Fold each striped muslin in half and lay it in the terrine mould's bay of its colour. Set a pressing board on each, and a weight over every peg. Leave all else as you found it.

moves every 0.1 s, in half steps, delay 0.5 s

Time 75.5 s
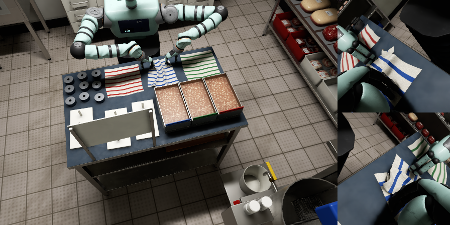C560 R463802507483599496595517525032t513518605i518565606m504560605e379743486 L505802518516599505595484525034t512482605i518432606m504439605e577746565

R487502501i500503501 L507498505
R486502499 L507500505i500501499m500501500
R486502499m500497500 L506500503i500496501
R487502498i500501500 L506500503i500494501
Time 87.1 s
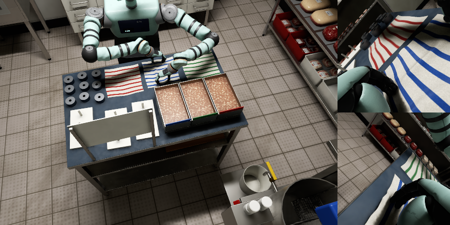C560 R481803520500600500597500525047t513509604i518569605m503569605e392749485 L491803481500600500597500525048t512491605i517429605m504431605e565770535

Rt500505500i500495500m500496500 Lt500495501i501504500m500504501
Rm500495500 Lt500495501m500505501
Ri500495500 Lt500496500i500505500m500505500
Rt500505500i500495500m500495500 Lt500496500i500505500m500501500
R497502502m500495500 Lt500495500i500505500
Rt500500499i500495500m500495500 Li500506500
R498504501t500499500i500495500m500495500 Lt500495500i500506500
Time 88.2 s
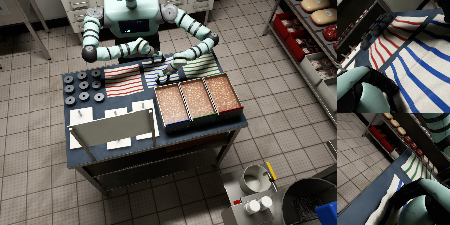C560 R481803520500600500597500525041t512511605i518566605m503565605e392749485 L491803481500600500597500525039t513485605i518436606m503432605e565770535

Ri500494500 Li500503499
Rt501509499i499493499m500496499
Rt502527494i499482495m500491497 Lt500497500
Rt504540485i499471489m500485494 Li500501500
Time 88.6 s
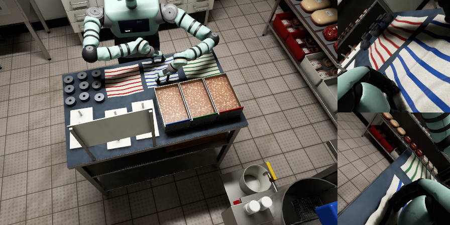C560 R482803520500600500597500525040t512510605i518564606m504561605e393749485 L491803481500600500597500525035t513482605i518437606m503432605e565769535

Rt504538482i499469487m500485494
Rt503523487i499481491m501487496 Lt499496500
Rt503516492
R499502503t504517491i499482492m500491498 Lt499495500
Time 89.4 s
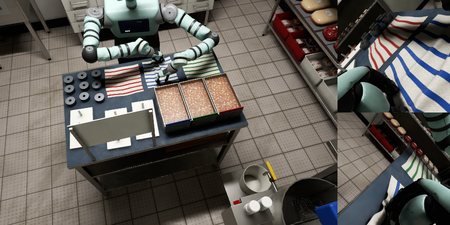C560 R481804520500600500597500525000t513541597i518544601m504546601e393749485 L491803481500600500597500525028t513475605i518437606m503432605e565769535

Ri498478487 L497504499t506461475i499528488m501518495
R496504500t506524484m502487495 Lt505473481i499520491
Rt506525484 L499502503t505473481i499522490m500508498
Rt506525483i498479487m502487494 Lt504473481
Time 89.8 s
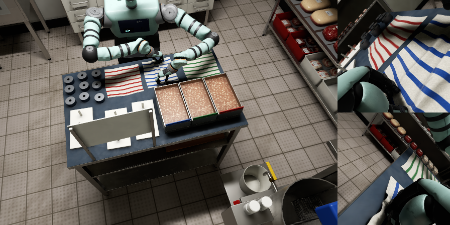C560 R482804520500600500597500525000t512541598i517543602m503544602e393749485 L491803481501600500597499525026t513474605i518438606m503432605e565769535

Ri498480487m501488494 Li495521490m500506498
R497502502 L500502500t506475481i497522489m500507497
Rt506522485 Li497523489m500508497
Ri498480487
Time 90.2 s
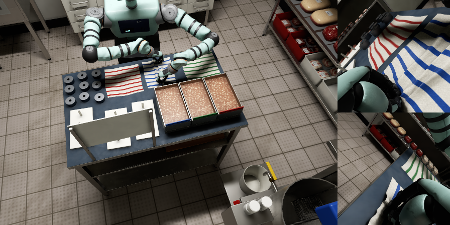C560 R482804520500600499597500525000t512541599i518540603m502543603e393749485 L491804481500600500597500525000t514457600i520448604m504447602e564770535

Lt507475481
Rt506522484i497479487m501488493 Li497523488
Ri497478486 Lm501509496
L500502500499500498500
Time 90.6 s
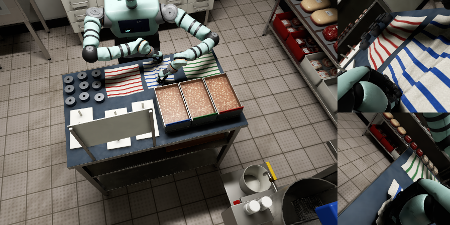C560 R482804520500600499597500525000t512545598i517538602m504539603e393749485 L491804481500600500597500525000t512453599i519449604m503446603e565770535

R496500500t506523483i497478486 L500500500
R496496500 L500496500t506476482
R497492502m502488493 L500492500
R498488501 L498490501i497523488m501510497
R499484503 L498486501m501511496
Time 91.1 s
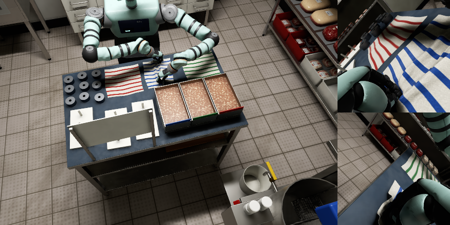C560 R482804520500600499597500525000t512546598i518537603m503539603e393749485 L491804481500600500597500525000t512451598i519450604m503446603e565770535

R498482504 L499482503t506481485i499514493
R497482502 L498482504t506483486
R498488501 L497486502
Lt506483486i499513492m502511495
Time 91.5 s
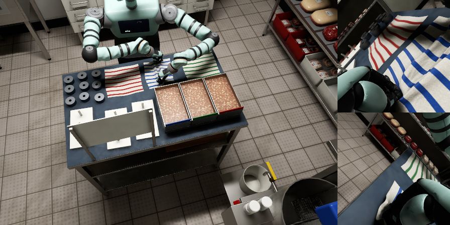C560 R481803520499600500597501525000t511546598i517535602m503538603e392748485 L491803481501600500597499525000t512446596i518459600m502445604e565769535

Rm501490493
Rt507522485
Rt505516491i499486490m501493495 Li499512493
Rt503510496i500490493m500495497
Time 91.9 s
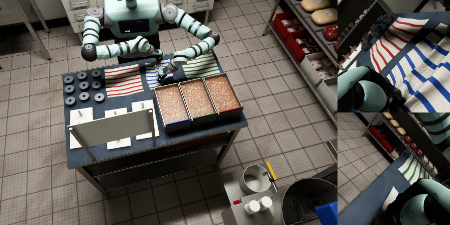C560 R481800520500600500597501525000t511546598i517535602m503537603e392746485 L491800481501600500597499525000t511445595i517460600m501446604e565767535

Rt501503500i501496495m500497498
R498496501t501496504i502501498m501500500
Rt501493505i503502500m500501501
R498496501t500490505i504504502m500501501
R497494499t498486505i503507503m499504501
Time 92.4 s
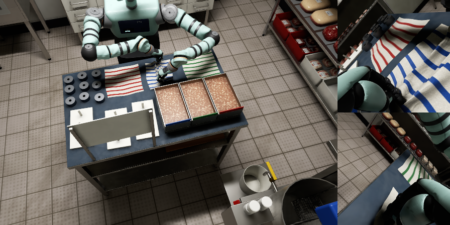C560 R481800520500600500597501525000t511546599i517535602m503538604e392746485 L491800481501600500597499525000t512444595i517461600m501446604e565767535

R497494499t498481505i503512503m499510502
R497494499t497486505i502508502m499505501
R497492499t497483504i502510501m500509501
R497492499t500496500i500502500m501501499
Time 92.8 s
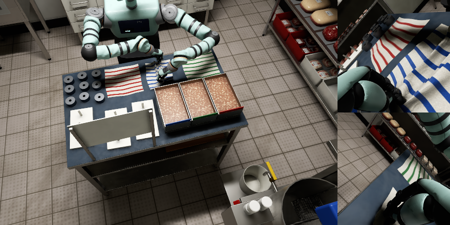C560 R482800520500600500597501525000t512546601i519538601m502540605e392746485 L491800481501600500597499525000t512444595i517461600m501446604e565767535

R497492499t501494499i499505500m501506499
Rt502500500i498500501m501500500
R499496498t501495500i499504501m501505500
R497498495t501498500i499501501m501502500
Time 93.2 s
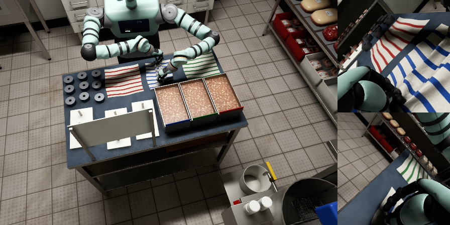C560 R481798519500600500597501525004t509531606i522548604m501547606e392745485 L491800481501600500597499525000t512444595i517461600m501446604e565767535

R497502495t501494499i499505500m500506499
R499506494i498504500m500504500
R498510497m500503500
R497512499t501499500
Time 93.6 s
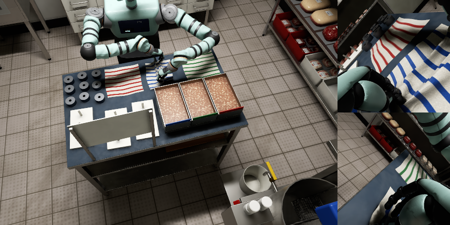C560 R481798518500600500597501525011t511527606i520552605m503551606e392745485 L491800481501600500597499525000t512444595i517461600m501446604e565767535

R497512499
R498510501
R499506503
R499504503
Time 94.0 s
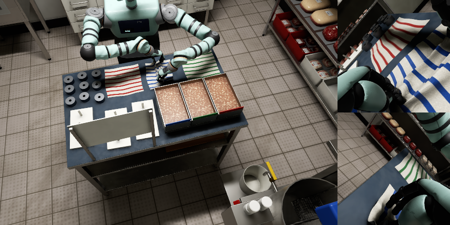C560 R481799517500600500597501525021t511522605i519556605m503556605e391746485 L491800481501600500597499525000t512444595i517461600m501446604e565767535

hold
R497498502
hold
hold
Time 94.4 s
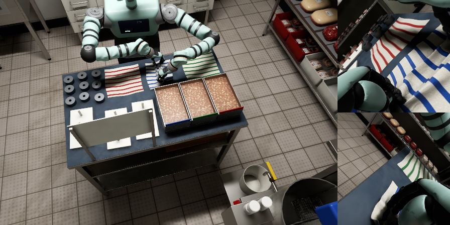C560 R481802517499600500597501525022t512522605i518557605m503556606e391748485 L491800481501600500597499525000t512444595i517461600m501446604e565767535

hold
R498498501
R498500501
R499502503
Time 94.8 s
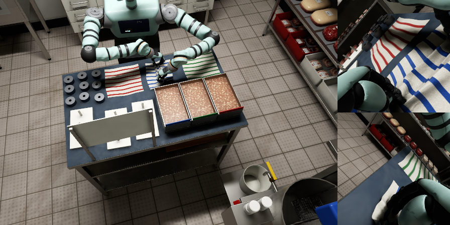C560 R481803517500600500597501525022t512522605i518557605m503556606e391749485 L491800481501600500597499525000t512444595i517461600m501446604e565767535

R498502504
R497502502
hold
Rt501500500
Rt502500499i499500500 L498496501
hold
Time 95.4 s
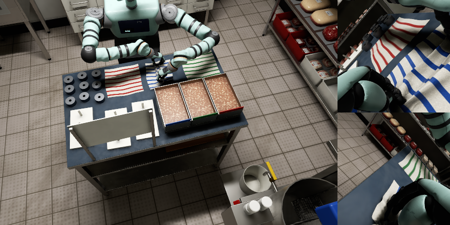C560 R481803517500600500597501525022t512522605i518557605m503556605e391749485 L491800481501600500597499525000t512444595i517461600m501446604e565767535

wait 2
R498500501t501504500i500498500m500499500
Rt501511498i500493499m500496499
Rt501517495i500490497m500494498
Rt501513496i500490497m500494498
R497500502t500507498
hold
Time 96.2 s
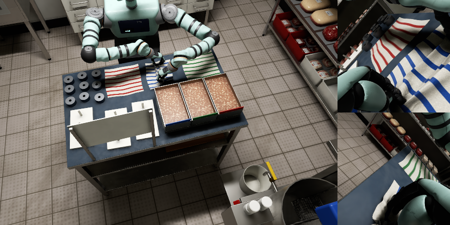C560 R481803517500600500597500525021t513522604i518556605m503556605e391749485 L491799481501600500597499525000t512444595i517461600m501446604e565767535

Rm500498501
hold
R498500501t500503500i499497500m500498500
Ri499496500
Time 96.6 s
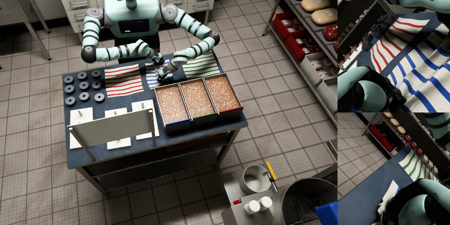C560 R481804517500600500597500525000t514536600i518548603m503550603e391749485 L491800481501600500597499525000t512444595i517461600m501446604e565767535

R497500502m500498499
Rt500505499i500495499m500497500
hold
Ri500494498m500497500
Rt501506498
Ri500494498m501497499
R497498502i500494498
R497494502
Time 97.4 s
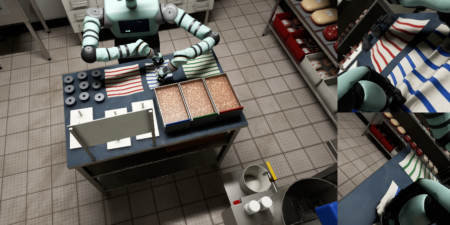C560 R481804517500600500597500525000t513537602i517547604m503547604e391749485 L491800481501600500597499525000t512444595i517461600m501446604e565767535

R498490501m500497499 L498494501
R498486501
R498484501501500497500t501505498
R499484503i499495498 L498494501
R499486503 L498492501
R498488501t500497503i500499502m500498502 L498492501
R497492502
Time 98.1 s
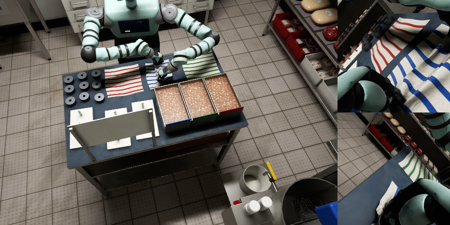C560 R481802517500600500597501525000t513538602i518545604m504544604e391748485 L491799481501600500597499525000t512444595i517461600m501446604e565767535

Rt500500502i501496501
Rt501503499i500496498m500498499
Rt501508497i499492497m500497498
Ri499494498
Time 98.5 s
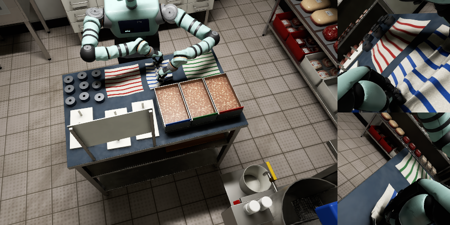C560 R481800517501600500597499525000t513538602i517545604m504544604e391747485 L491798481501600500597499525000t512444595i517461600m501446604e565766535

Rt501510497i499494498m500497499
Rt501505499i500498499m500499500
R497496502t501504499i500498499
R497492502t501502499i501500500m500501500
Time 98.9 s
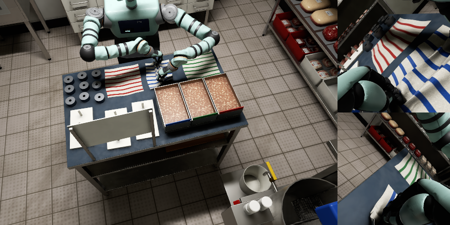C560 R481799517501600500597499525000t512535605i518543606m504542605e390747485 L491798481501600500597499525000t512444595i517461600m501446604e565766535

R495490503t501501499i501502500
R492490502t501494500i501508501m500507500
R491490501t500499500i500505501m500502500
R484492500499500503500t500495500i500508500m500506500
R477492500498500508500t500499500i500505500m500501500
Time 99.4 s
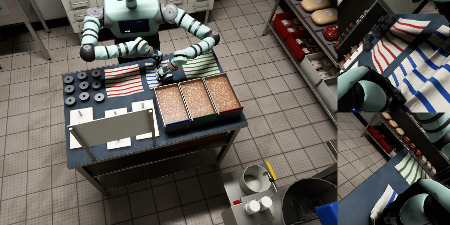C560 R481799517501600500597499525000t512535605i518541605m503542605e390746485 L491798481501600500597499525000t512444595i517461600m501446604e565766535

R467494496497500511500t500494500i500507499m500506500
R459498493497500511500t501499500i500502500m500501500
R453500495496500514500t501495500i500506500m500506500
R452502493497500515500t501499500i500501500m500502500
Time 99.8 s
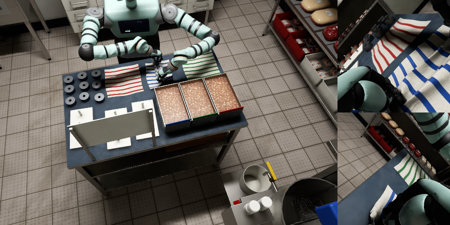C560 R480797516500600500597500525000t512532605i518544606m503546605e389745485 L491798481501600500597499525000t512444595i517461600m501446604e565766535

R462506494498500513500t500494500i500506500m500507500
R473510497498500508500t500499500i500501500m500501500
R483512498499500505500t500494500i500506500m500506500
R491514501t500493500i500506500m500506500
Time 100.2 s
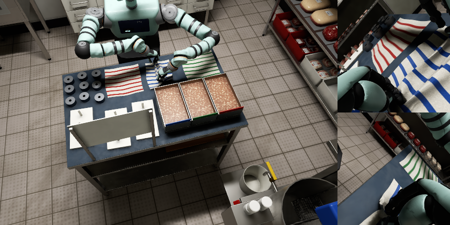C560 R470797515491600497596510525010t512528605i518551606m503550605e384740486 L491798481501600500597499525000t512444595i517461600m501446604e565766535

R496510500498500501500t500494500
R497506502
hold
hold
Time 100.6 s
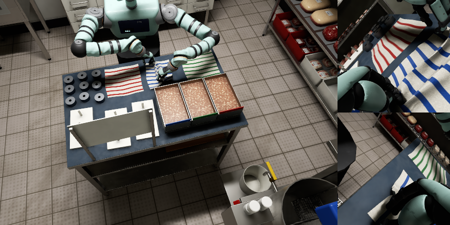C560 R464800513484599496595517525018t513524605i518555606m503555605e381739486 L491798481501600500597499525000t512444595i517461600m501446604e565766535

hold
hold
R499500503
hold
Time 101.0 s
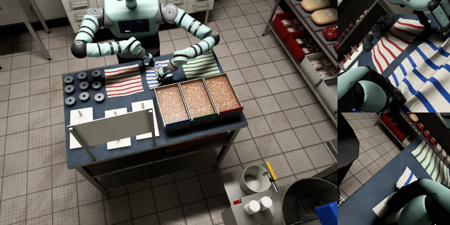C560 R463802513483599496595517525029t512518605i518560606m503561605e381740486 L491798481501600500597499525000t512444595i517461600m501446604e565766535

R498500501
R498500501
hold
R498500501
R498502501
R496502500i499501500
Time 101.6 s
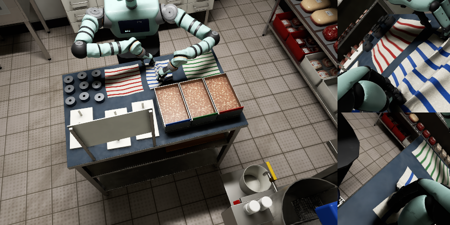C560 R464802513483599496595517525029t512518605i518560606m503561605e381741486 L491798481501600500597499525000t512444595i517461600m501446604e565766535

R491502501
R488502500
R487502498
R485502497i500498499
R485502497
R485504497i500494499
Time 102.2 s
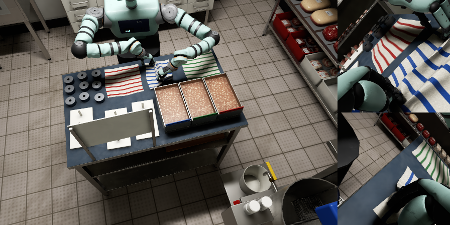C560 R464802513484599496595517525030t512518605i518561605m503561605e381741486 L491798481501600500597499525000t512444595i517461600m501446604e565766535

R486502499
R486502499i500494500
R486502499i500494500
R486502499i500493500
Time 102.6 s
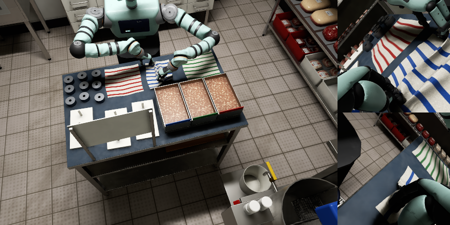C560 R461802513484599496596516525031t512518605i517564605m503561605e378741486 L491798481501600500597499525000t512444595i517461600m501446604e565766535

R486504499
R486504499i500494499
R486504499i500493499
R483504498i500493499
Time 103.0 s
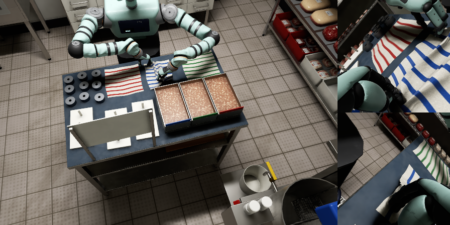C560 R460802512484599496596516525031t512518605i518563605m503561605e376741486 L491798481501600500597499525000t512444595i517461600m501446604e565766535

R483502498
R486502499
R487502501
R486502499i500503501
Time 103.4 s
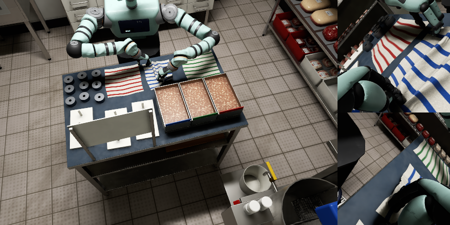C560 R457802512484599496596516525030t512518605i518561605m503561605e373741487 L491798481501600500597499525000t512444595i517461600m501446604e565766535

R486504499i500504501m500497501
R486504499i500504501
R486504499i500503500m500495500
R486504499
